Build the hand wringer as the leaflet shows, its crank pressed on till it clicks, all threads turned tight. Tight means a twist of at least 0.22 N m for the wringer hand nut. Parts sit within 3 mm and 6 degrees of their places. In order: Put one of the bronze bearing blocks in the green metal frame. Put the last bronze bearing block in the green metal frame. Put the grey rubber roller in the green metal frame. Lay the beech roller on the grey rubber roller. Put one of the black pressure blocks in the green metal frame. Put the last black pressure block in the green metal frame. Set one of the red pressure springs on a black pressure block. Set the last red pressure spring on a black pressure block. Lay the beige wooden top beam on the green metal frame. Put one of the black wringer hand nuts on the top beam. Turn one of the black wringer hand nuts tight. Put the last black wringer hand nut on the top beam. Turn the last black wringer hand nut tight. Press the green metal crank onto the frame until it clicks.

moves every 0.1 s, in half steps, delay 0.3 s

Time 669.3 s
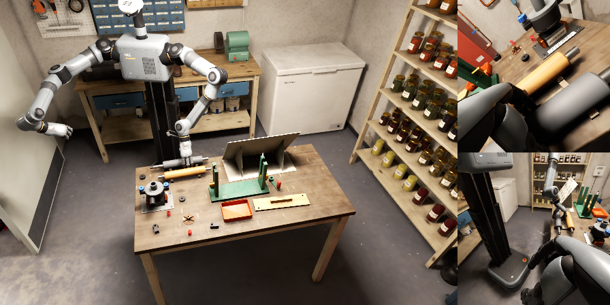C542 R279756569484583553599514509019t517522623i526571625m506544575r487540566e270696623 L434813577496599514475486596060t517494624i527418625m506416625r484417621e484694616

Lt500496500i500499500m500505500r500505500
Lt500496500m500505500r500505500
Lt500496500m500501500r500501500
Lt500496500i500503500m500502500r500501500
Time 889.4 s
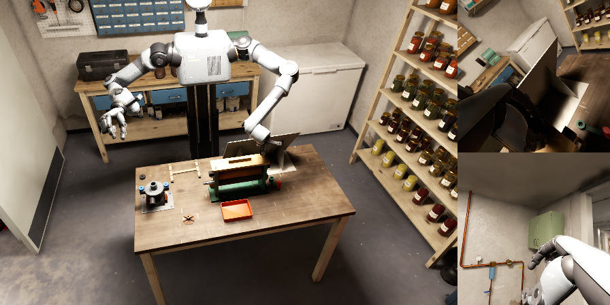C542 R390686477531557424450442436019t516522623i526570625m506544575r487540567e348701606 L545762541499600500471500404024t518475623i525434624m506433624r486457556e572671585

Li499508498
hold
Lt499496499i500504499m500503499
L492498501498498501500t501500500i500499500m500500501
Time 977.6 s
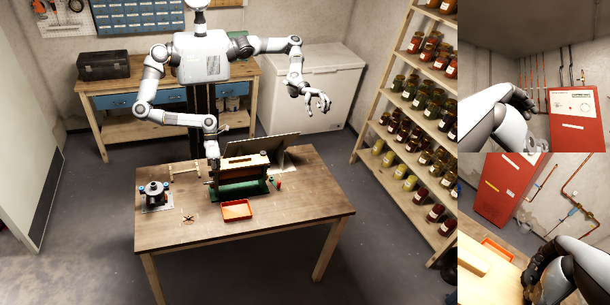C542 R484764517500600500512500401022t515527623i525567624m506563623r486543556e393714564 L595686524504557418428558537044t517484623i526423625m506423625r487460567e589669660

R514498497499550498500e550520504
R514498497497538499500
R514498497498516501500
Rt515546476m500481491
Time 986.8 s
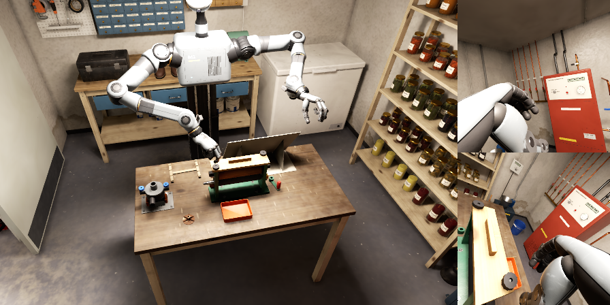C542 R476746514509599494580489442045t516516623i526577624m506577624r487540566e370685557 L593700524504572431431552550044t517484623i526423625m506423625r487460567e590661657

R414438466487536475500 L479610505545524490500
R414440466487536475500 L477610506544530493500
R410440466487536475500 L474606505540534494500
R405442465487538475500 L472602504537538496500
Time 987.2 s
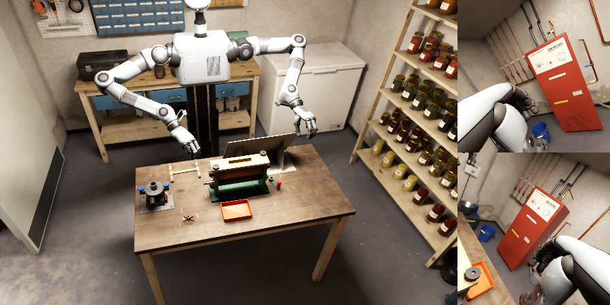C542 R456732506525595482558470424045t516516623i526577624m506577624r487540566e353680573 L587723525506592460441535573044t517484623i526423625m506423625r487460567e592663648

R405442465486538473500e475498568 L473600503533542497500e497526456
R407442465486536473500e483512565 L475600502530544496500
R409442464487536475500e490528561 L478600503527546497500
R410442466489538474500e496538554 L477600506523548498500
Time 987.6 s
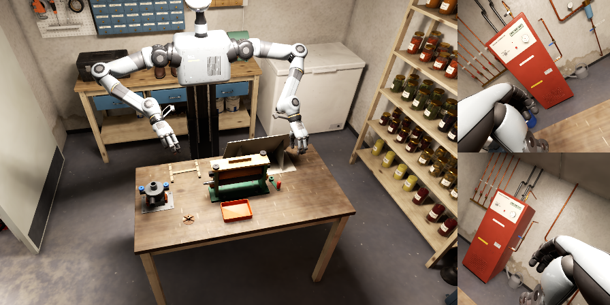C542 R438719498535587465529455416045t516516623i526577624m506577624r487540566e344677588 L581746527502599487464513592044t517484623i526423625m506423625r487460567e592672641

R410440466487538475500e503542544 L477596506516550498500
R409440464486538473500e506546536 L477594506515550499500
R409442464486538473500 L477594506513552500500
R409442464487538475500 L477592506508552499500
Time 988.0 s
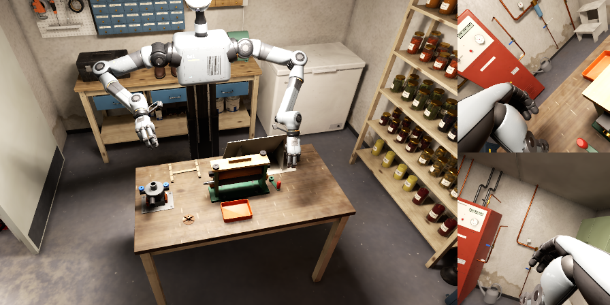C542 R419706490539576448497445417045t516516623i526577624m506577624r487540566e341681601 L576768528503600505498495600044t517484623i526423625m506423625r487460567e591678631

R411442463487538475500e514538504 L477592506508552499500
R419444467488534477500 L479586507509550501500
R450466479493522486500 L486552503504532501500
R483490493
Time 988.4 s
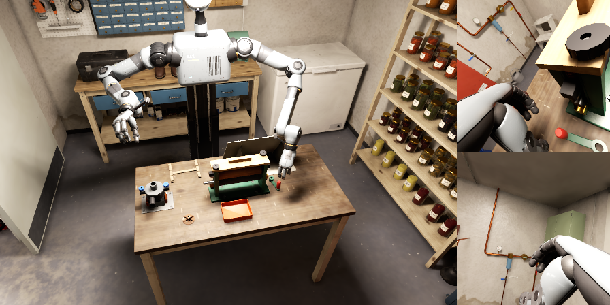C542 R399693481535564431465441427045t516516623i526577624m506577624r487540566e343690606 L571788530506599511535487593044t517484623i526423625m506423625r487460567e587683619

L501500502500502500500
hold
R501498504
hold
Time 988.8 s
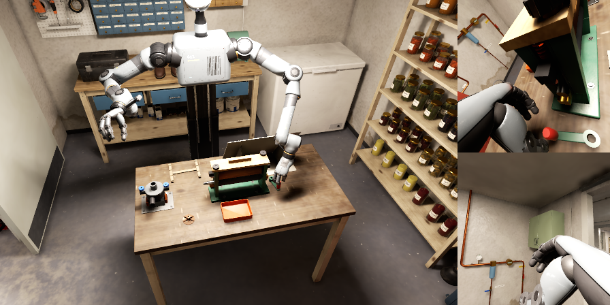C542 R390687477531558425450442435045t516516623i526577624m506577624r487540566e345694606 L569798530508599513552485584044t517484623i526423625m506423625r487460567e583688610

hold
L499500498
L497500497
hold
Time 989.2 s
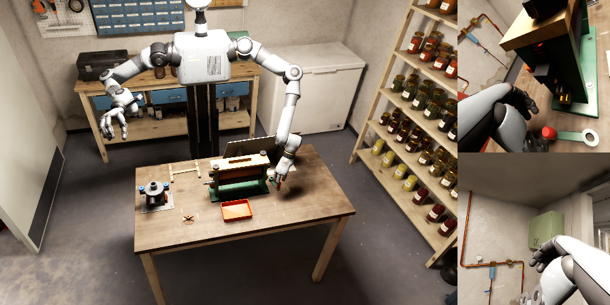C542 R390687477531558424450442435045t516516623i526577624m506577624r487540566e345694606 L569798530508599513552485584044t517484623i526423625m506423625r487460567e583688610

hold
R498500501
hold
L501510502
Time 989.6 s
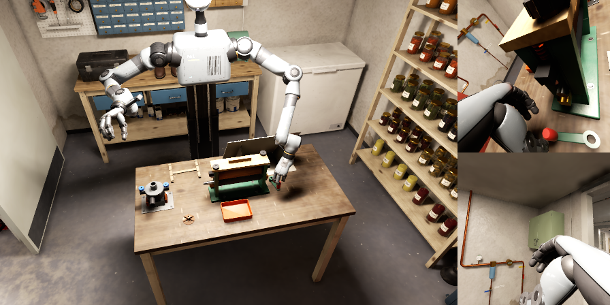C542 R390687477531558424450442435045t516516623i526577624m506577624r487540566e345694606 L568798530508599513552485584044t517484623i526423625m506423625r487460567e583688610

L504530505
R502498499 L505546507500498500500
L505546507
R502500499 L504540505
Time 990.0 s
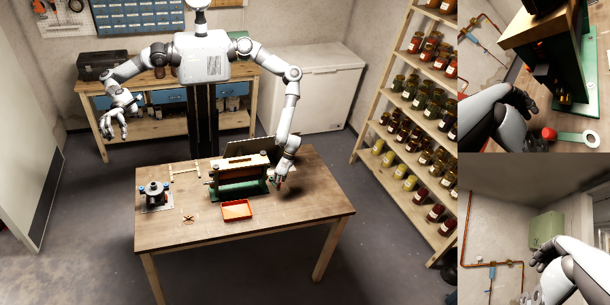C542 R390687477531558424450442435045t516516623i526577624m506577624r487540566e345694606 L569799530508599513552485584044t517484623i526423625m506423625r487460567e583689610

L503532503
L501524504
L501512502
hold
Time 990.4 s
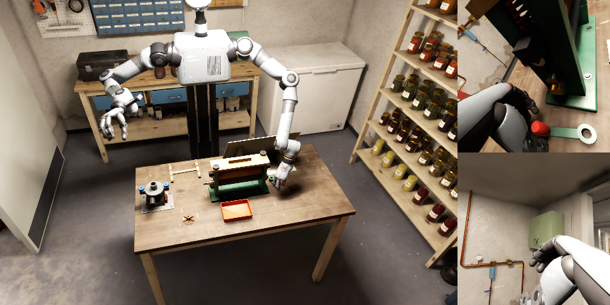C542 R391687477531558424450442435045t516516623i526577624m506577624r487540566e345694606 L570809531508599513552485584044t517484623i526423625m506423625r487460567e579695609

hold
Lt500498500i500502500m500503500
Lt500495500i500505500m500505500
Lm500505500
Lt500496500i500505500m500505500
Lt500496500i500505500m500505500
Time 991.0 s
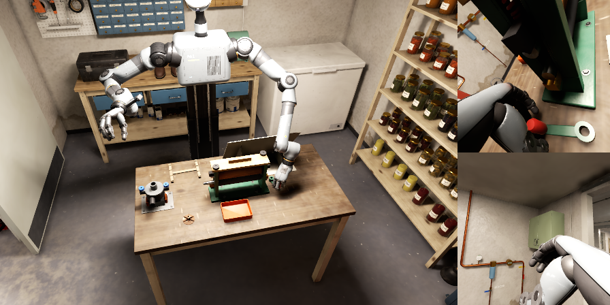C542 R390687477531558424450442435045t516516623i526577624m506577624r487540566e345694606 L570811532508599513552485584044t517484623i526423625m506423625r487460567e577698608

Li500505500m500505500
Lt499496500i500505500m500505500
Lt499496500i500505500m500505500
Lt500496500i500505500m500506500
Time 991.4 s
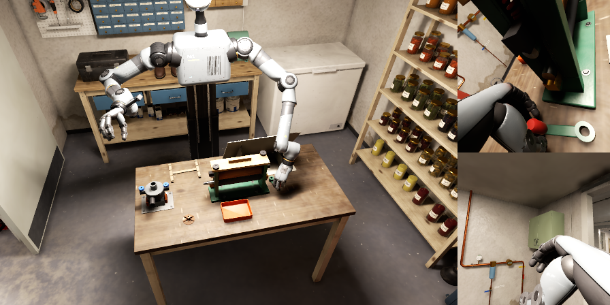C542 R390687477531558424450442435045t516516623i526577624m506577624r487540566e345694606 L570811532508599513552485584032t517479623i526429625m506430625r487460567e577698608

Lt500496500i500505500m500506500
Lt500496500i500505500m500506500
Lt500496500i499506500m500506500
Lt501494499i500504499m500503499
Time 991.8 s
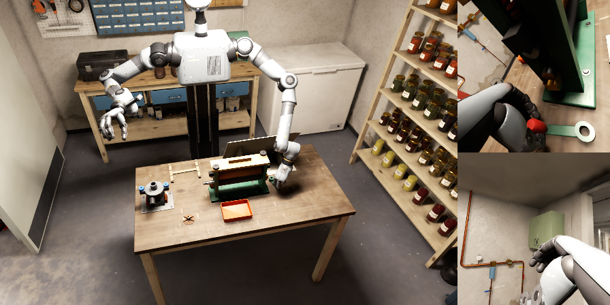C542 R390687477531558424450442435045t516516623i526577624m506577624r487540566e345694606 L570811532508599513552485584022t517474624i525435625m506436625r487460567e577698608

Lt503475491i499511495m500510494r500500498
Lt505459480i499519491m500517489r500500497
Lt506455475i498522489m500521487
Lt506457477i498524489m500523487r500500497
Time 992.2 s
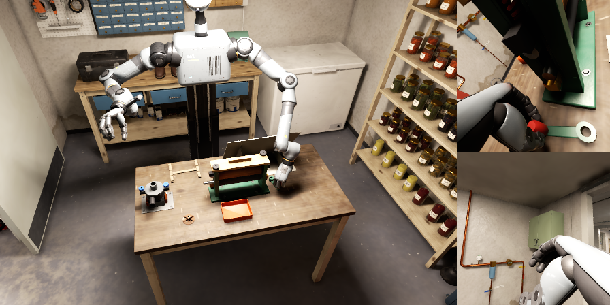C542 R390687477531558424450442435045t516516623i526577624m506577624r487540566e345694606 L570811531508599513552485584016t517473624i525439625m506441626r487460567e577698608

Lt507459478i498525489m500524486r500500497
hold
Lr500500497
hold
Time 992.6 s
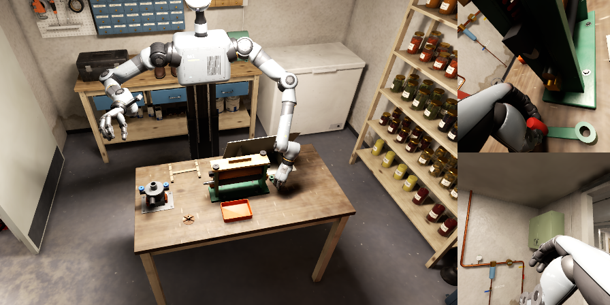C542 R390687477531558424450442435045t516516623i526577624m506577624r487540566e345694606 L570811531508599513552485584012t516467622i525438625m506440625r487460564e577698608

hold
Li498526488r500499497
hold
hold
